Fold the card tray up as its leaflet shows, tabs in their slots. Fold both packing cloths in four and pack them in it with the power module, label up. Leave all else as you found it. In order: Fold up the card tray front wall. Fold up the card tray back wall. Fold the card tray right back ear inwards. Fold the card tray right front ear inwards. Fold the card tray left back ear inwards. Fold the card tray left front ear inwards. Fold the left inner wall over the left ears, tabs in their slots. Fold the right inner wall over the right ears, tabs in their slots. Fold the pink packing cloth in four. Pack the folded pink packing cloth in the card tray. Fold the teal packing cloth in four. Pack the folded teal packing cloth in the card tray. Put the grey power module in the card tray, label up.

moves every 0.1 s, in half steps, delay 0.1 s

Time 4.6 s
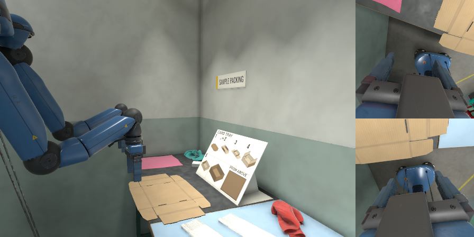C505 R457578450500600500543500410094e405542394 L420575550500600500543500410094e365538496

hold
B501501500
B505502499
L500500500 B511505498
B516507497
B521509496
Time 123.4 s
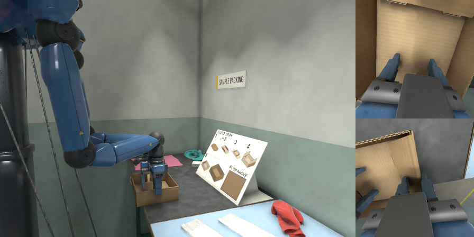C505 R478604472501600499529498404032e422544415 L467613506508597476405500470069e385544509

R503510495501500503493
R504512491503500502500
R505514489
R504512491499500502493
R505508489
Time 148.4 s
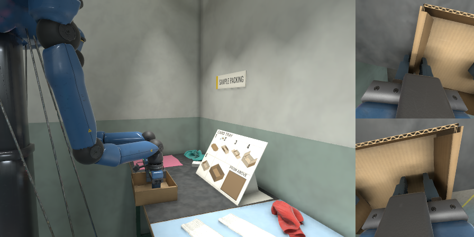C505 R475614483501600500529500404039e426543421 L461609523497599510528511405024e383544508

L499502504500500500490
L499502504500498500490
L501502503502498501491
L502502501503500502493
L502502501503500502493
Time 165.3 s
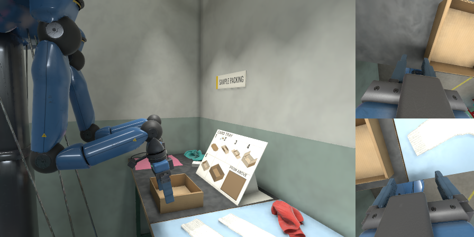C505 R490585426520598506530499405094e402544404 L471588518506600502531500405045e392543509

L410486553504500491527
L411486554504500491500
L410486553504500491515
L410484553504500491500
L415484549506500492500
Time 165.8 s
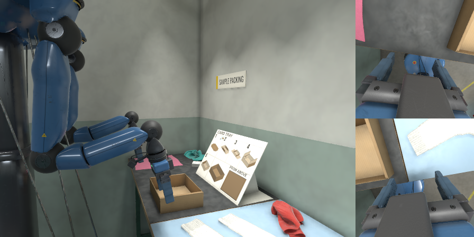C505 R490585426520598506530499405094e402544404 L446584533517598505531499405093e365544504

L447492529
L482498509
hold
L504500501500500500500
hold
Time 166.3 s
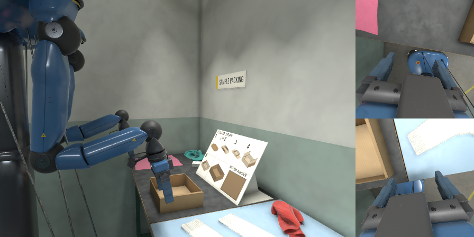C505 R490585426520598506530499405094e402544404 L436582538520598506530500405093e356542497

hold
L497500501 B503505502
B508514506
B515525511
B520534514
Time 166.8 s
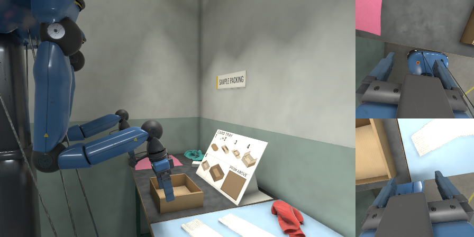C505 R491585430520598507531500405094e403544407 L435582542520598507532501405093e356542500

B525542517
B528548520
B530553523
B531555523
B531555523
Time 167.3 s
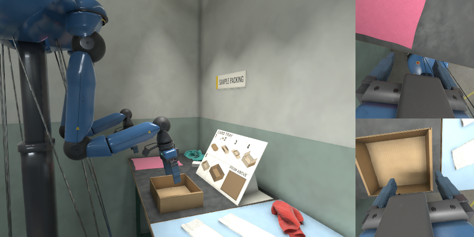C505 R496585475519598507539499408094e411544445 L431582582519598508540500408093e356542533

B531553523
B529550522
B526545520
B522539517
B518531513
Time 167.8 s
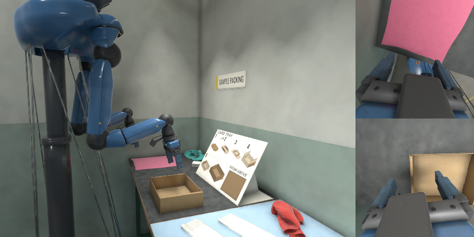C505 R497585513519598508546499411094e414544473 L425583614518598509546500411093e353542557

B513521509
B507511505
hold
hold
hold
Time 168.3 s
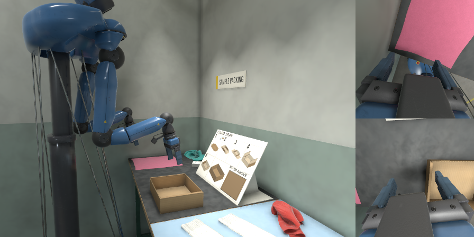C505 R497585524518598509548499412094e415544486 L422582624518598510548500412093e352542568

hold
hold
hold
hold
hold
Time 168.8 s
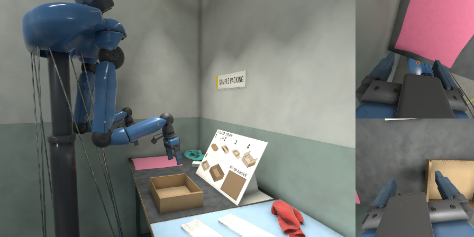C505 R497585524518598509548499412094e415544486 L422582624518598510548500412093e352542568

hold
R502504533500502503494 L506504480500502503494
R505508569499504504488 L511510466499504504488
R506508585497506506500 L513512462497506506500
R507508586497506506486 L513512462497506506482
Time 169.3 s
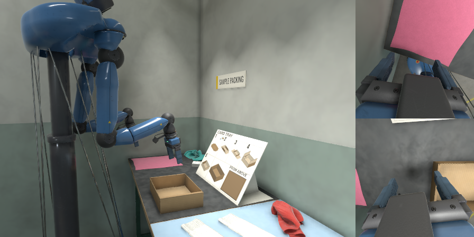C505 R497586533517598508546499411083e420544487 L424584619516598509547501411090e350542569

R507508583499506507500 L513512459497506506500
R506508579499506507494 L513510459497506506494
R506506579500506506500 L513510459496506504500
R505506581500504506494 L513510459496506504494
R505508581499504504500 L513510462497506506500
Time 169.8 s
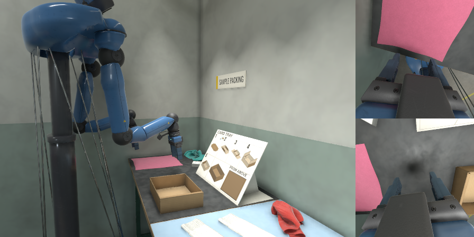C505 R499589559511599505540500409064e437544501 L428587607511599506541501409064e348542573

R506508582499506504494 L513512462497506506494
R506508582499506507500 L513512459497506506500
R507506581499506507494 L513510459497506506494
R507506581500506506500 L511510460496506504500
R505508581500504506494 L513510462496506504494
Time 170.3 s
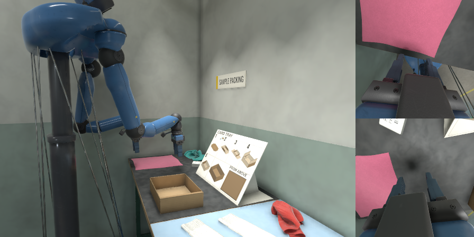C505 R501591581505600502535500406052e448538518 L431590596506600503536501407052e350543577

R505508581499504504500 L514510460497506506500
R506506579499506504494 L513510459497506506494
R507506581500506506500 L511512460497506506500
R506506576500506506500 L511510463497504506500
R502504547 L507506476497502503500
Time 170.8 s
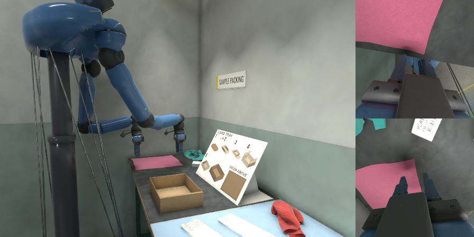C505 R503593602501600500531500405040e456528534 L434593586501600501531501405040e354544580

hold
R499500499500500500500
hold
L500498500
hold
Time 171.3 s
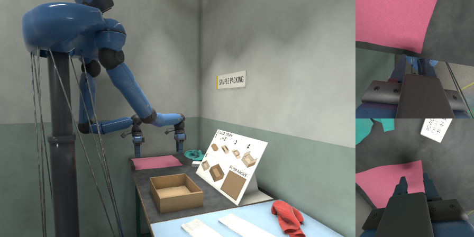C505 R503594605500600500530500404040e459523540 L435594584500600500530500405040e355544580

hold
L501500501
hold
hold
hold
R500504500 L499504501
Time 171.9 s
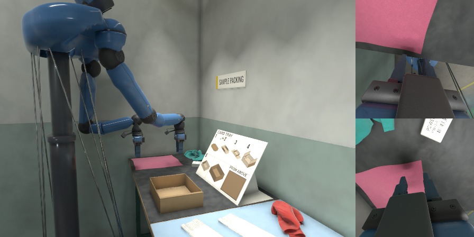C505 R503594605500600500530500405040e459523539 L435594584500600500530500405040e356544580

R500516500e500518500 L499518501e500518500
R500532500e500536500 L500534500e501536499
R500546497e500544500 L500544500e500544500
R500550500e501540501 L503548500e500542500
R500546500e501540501 L500546500e500540500
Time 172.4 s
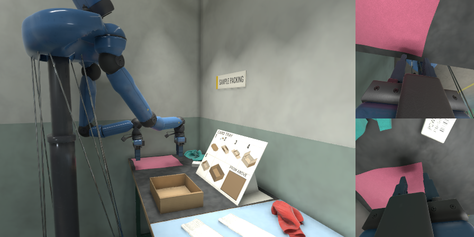C505 R503601605500600500530500405040e459530540 L435601584500600500530500405040e355550580

R500534500e500540500 L500534500e500540500
R500520500e500536497 L499520499e503534500
L500506500
hold
hold
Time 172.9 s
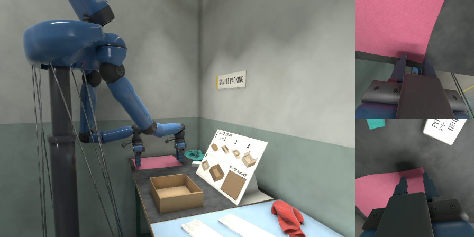C505 R503609605500600500530500405040e459539539 L435608584500600500530500405040e356559580

hold
hold
R500518500 L499518499500502500500
R501532499 L499534496
R501526499500498500500 L499528496
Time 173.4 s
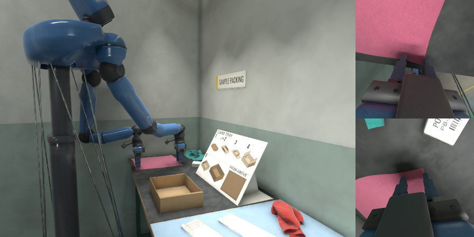C505 R503612605500600500530500405040e460538540 L435612584500600500530500404040e355559580

R500512500 L500514500
R500506500 L500508500
R500506500 L500506500
hold
hold
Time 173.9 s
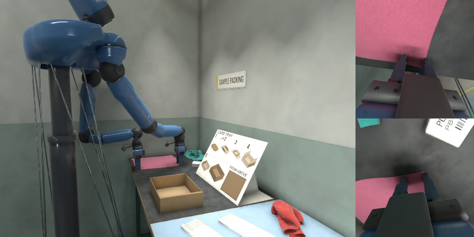C505 R503615605500600500531500405040e460537541 L435614584500600500530500404040e355559580

hold
R500502500500500500495 L500504500499500501495
hold
hold
hold
hold
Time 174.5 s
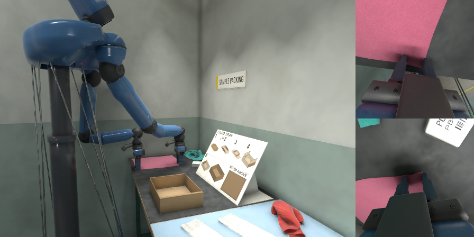C505 R503615605500600500531500405035e460537541 L435615584500600500530500404035e355559580

hold
R500502500500500500496 L500502500500500500496
hold
hold
hold
R500502500500500500495 L500504500500500500495
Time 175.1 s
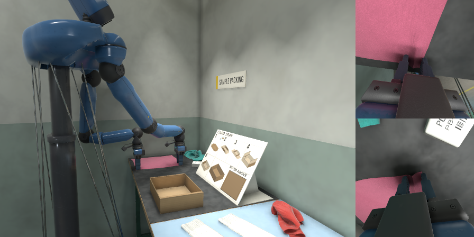C505 R503615605500600500531500405031e460537540 L435614584500600500529500404031e355559580

hold
hold
hold
R500502500500500500496 L500502500500500500496
hold
hold
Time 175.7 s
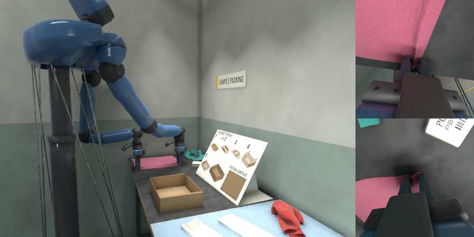C505 R503615605500600500531500405022e460537540 L435614584500600500529500404022e355559580

hold
R500502500500500500495 L500504500500500500495
hold
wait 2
R500502500501500501496 L497502500499500501496
hold
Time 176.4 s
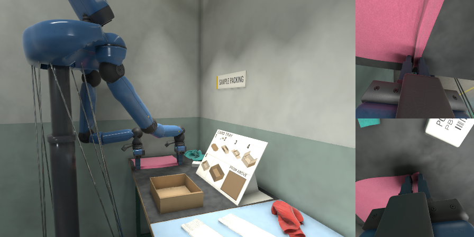C505 R503615605500600501531500405013e460538540 L435614584500600500529500404013e355559580

L500504500500500500500
hold
R500502500500500500496 L500502500500500500496
hold
hold
hold
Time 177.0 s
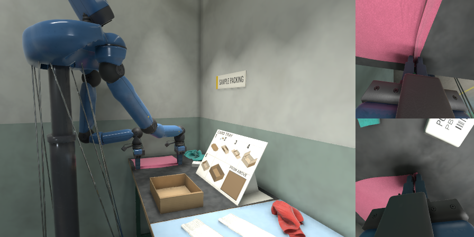C505 R503615605500600501531501405009e460538540 L435615584500600500529500404009e355559580

R500502500500500500497 L500504500500500500497
hold
R500502500499500499504 L500502500500500500504
hold
R500502500499500501497 L500504500500500500497
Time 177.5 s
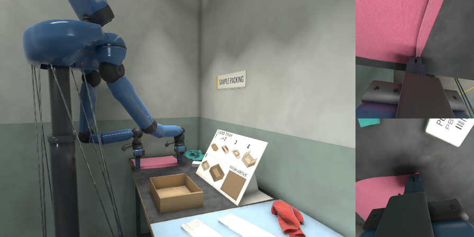C505 R503615605501600500531500405003e460538540 L435614584500600500529500404003e355559580

hold
R500502500500500500497 L500502500500500500497
hold
hold
hold
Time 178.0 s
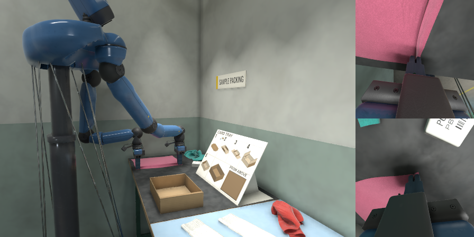C505 R503615605500600500531500405002e460537541 L435614584500600500529500404002e355559580

hold
R500502500500500500504
L500504500500500500504
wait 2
R504492490 L501494490
R508484477 L506486477
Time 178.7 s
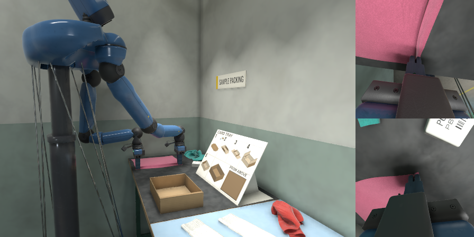C505 R503614605500600500531500405003e460538540 L435614583500600500530500404002e355559581

R513486465 L513486465
R514492455 L514492455
R514494452 L514494452
R515496450 L515494450
R517498446 L517496446
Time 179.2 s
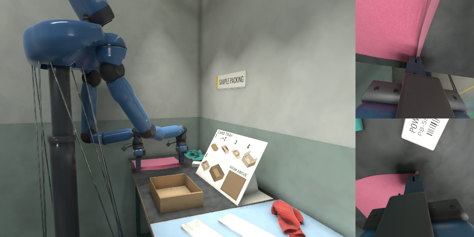C505 R507612594500600500531500405003e458545530 L438612572500600501529501404002e360559582

R520500443 L517500443
R520500441 L520500441
R518500439 L518500439
R518500439 L518500439
R520498441 L520498441
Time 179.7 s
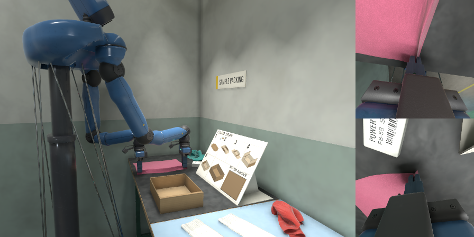C505 R511612579500600500531500405003e456549522 L443612558500600501529501404002e367560581

R517496449 L517494449
R511490460 L513490462
R504476482501500496500 L504476482
R499462501501500493500 L499462501497500500500
R493456521500500489500 L493454521494500500500
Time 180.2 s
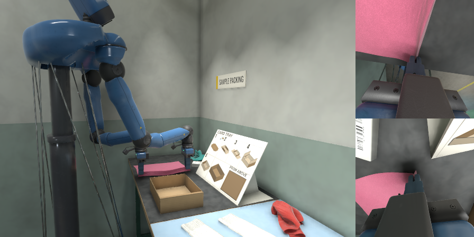C505 R515608568502600501531500405003e453552514 L447608546500600500529500404002e374559578

R490456535497500486500 L487456535493500499500
R485460547496500484500 L485462547492500497500
R480466557493500484500 L482468555492500497500
R479480564491500486500 L479480564492500497500
R479492567491500489500 L479492567489500497500
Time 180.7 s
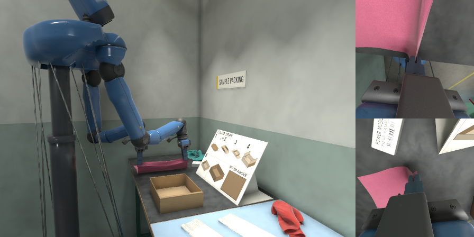C505 R512598578514599498530493405003e451551519 L443598556502600493529493405002e368560581

R479502567490498490500 L480504565487500496500
R480512565489498494500 L479512564489500494500
R482522561487500496500 L480522559489500494500
R482530555487500496500 L482532555489500497500
R483536548490500496500 L485538550490500499500
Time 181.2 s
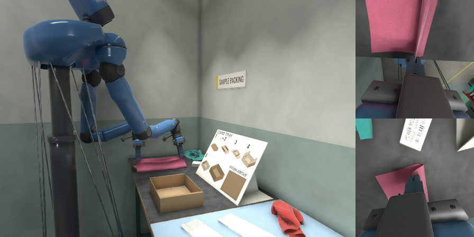C505 R506600597523596485530479407003e453542538 L437600576506598480529479407002e355559579

R487538541494500497500 L487538541492500497500
R492534531497500500500 L490534530
R493528518 L493528518
R496516507 L496516510
R499504501
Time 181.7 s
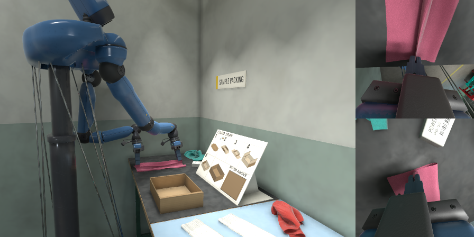C505 R503609606524595481529474408003e455534547 L435609584507597475528474408002e354559577

hold
hold
hold
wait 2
L500500497
hold
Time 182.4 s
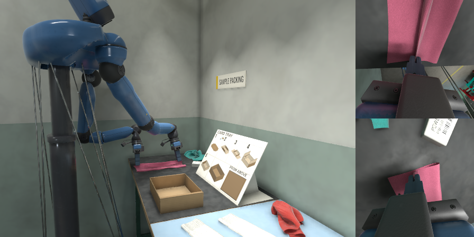C505 R503610606524595481529475408003e455534548 L435610585507597475528474408002e354559577

L499500499
hold
hold
R497504511501498490500 L496504510
R493508521504494482500 L493508521
R492510523504496487500 L490510524
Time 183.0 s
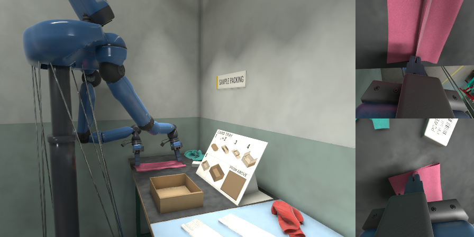C505 R502610608528594482529474408003e453535548 L434610586507597475528474408002e354559576

R494508520501500496510 L492508520500500500510
R497502514500500500508 L496502513500500500508
R499498507500500500519 L500498506500500500519
R500496500 L499496501
R499494501500500500524 L499494501500500500513
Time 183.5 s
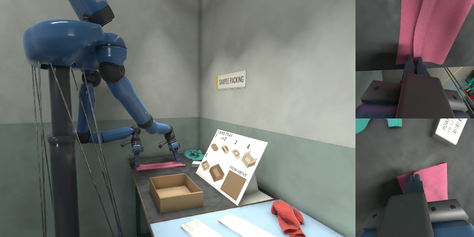C505 R501611612532593483529474408005e452532551 L433611590508596475528474408012e354559576

R497492506 L499492504
R496490510500500500511 L497490508500500500519
R497490511 L497490511
R496492510 L497492511
R497496506
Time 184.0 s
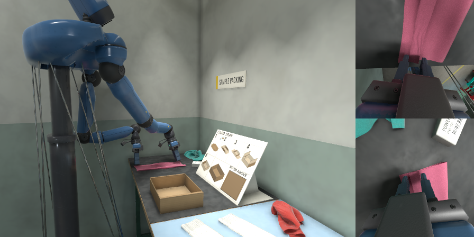C505 R501609613532593483529474408030e453530553 L432609591508596475528474408029e354559575

hold
hold
hold
R500498500
R500498500501500501508 L500498500500500500508
R500502497507500507500 L500500497508500503500
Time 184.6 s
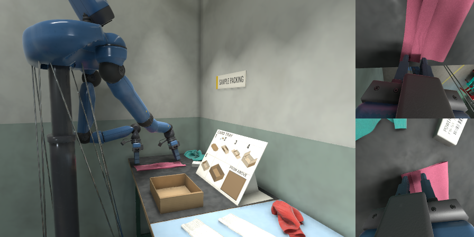C505 R500609614532593484529474408030e453530553 L432609592508596475528474408029e354559575

R503504492516500513515 L503504494518500504515
R503506489520502517500 L506504491523500506500
R501504487520502517515 L506504489524500507505
R501504493518502521500 L504504493523500508500
R500506497516500527505 L500506500521500507505
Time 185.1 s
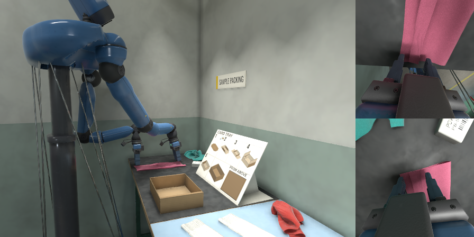C505 R501610612519598498530492405050e454538543 L433610590502600493529492405049e354559578

R501506501514498528500 L499506501521500507500
R500508503514500528500 L499506501521500507500
R499508501510500518500 L500508500514500506500
R499510501504500507500 L499512501
R496508510 L497508511
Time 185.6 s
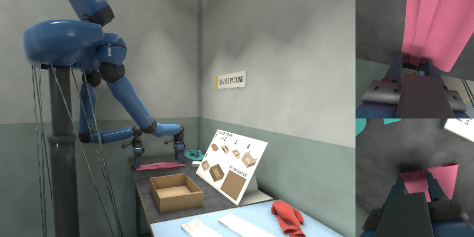C505 R501612612497599510530510405055e460537541 L433612591496599510529510405054e355559580

R493502524 L492502525
R489498531 L489500531
R489498534 L489500531
R490496533 L490496533
R489492531 L490492533
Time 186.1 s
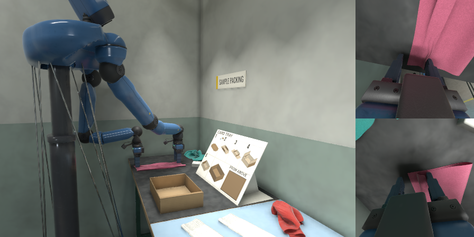C505 R498613619497599510530510405055e461530549 L431613598497600509529510405054e354559578

R490492533 L489492531
R492494534 L487494533
R490490533503500492500 L489490531
R490482527507502482500 L492482528
R493466516507502479500 L496466516
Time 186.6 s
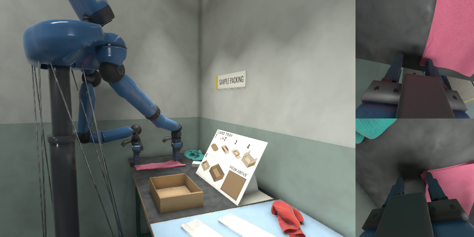C505 R496611628499599511530510405055e462521556 L428611606497600509529510405054e354559577

R497446503507502482500 L499448501
R499456496504502487500 L500456497
R500484494
L500498500
hold
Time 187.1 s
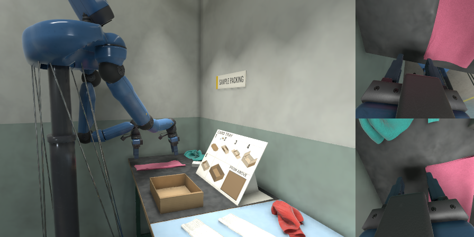C505 R495602629514598515530510405055e454534549 L427602608497599510529510405054e355559577

hold
R500498500
hold
R499496499
hold
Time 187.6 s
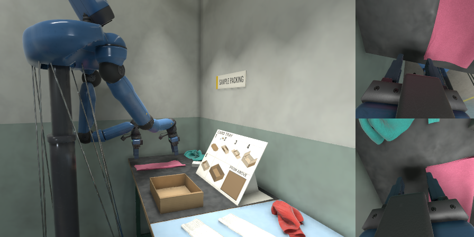C505 R495602629513598515530510405055e454533549 L427602608497599510529510405054e355559577

hold
R504488465501500501500 L507494501500512497500
R507476425503500503500 L513488501500526497497
R508474407504500504500 L514486497499530499500
R509472408504500504500 L514486497499530499500
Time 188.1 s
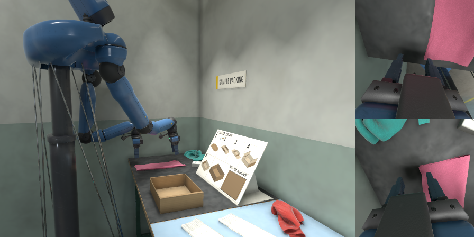C505 R496599622512598516530512405055e452540541 L429601608499600509520510402054e356559577

R508474412503500503500 L514486500500530497500
R508474412503498503500 L518488501497530497500
R508474412503498503500 L538496498497532500497
R507476411503500506500 L558506498499534501496
R498486411506500506500 L568510497499536501500
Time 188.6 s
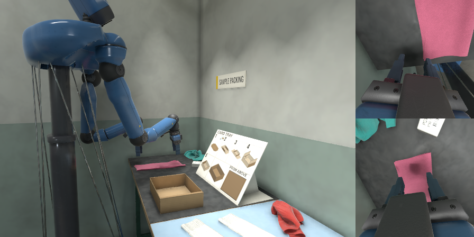C505 R498591597509597520530517406055e448552521 L435598608503600507491508401048e360559579

R490496411507500504500 L569508495499534501500
R484500411509500506500 L569508495499534501500
R483500412509498506500 L568508497499536501500
R484500414509498506500 L566508495499536501497
R484500414507500507500 L566508495499534501500
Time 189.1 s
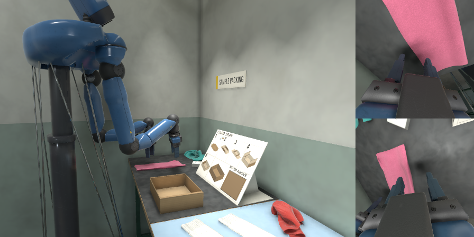C505 R495589570504596529530526408055e437559500 L456601607503600505454506411044e381559584

R484500414507500507500 L568508497499534501500
R485500412509498506500 L568508497499534501500
R485500412509498506500 L568508497499534501500
R484500419509500506500 L568508497499534501500
R491500452 L568508497499534501497
